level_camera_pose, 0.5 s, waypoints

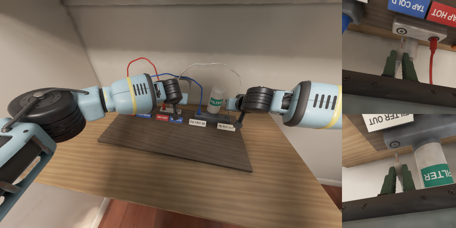R 300 352 441, 14 70 70, -98 0 19, 14. L 32 352 496, 15 70 69, -98 0 21, 14. Base. Head -3 41. Camera 481, 0 66 75, 100 0 0
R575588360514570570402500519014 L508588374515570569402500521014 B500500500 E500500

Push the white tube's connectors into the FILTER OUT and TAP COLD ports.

R575589360514570570402501519000 L509588374515570570402500521000
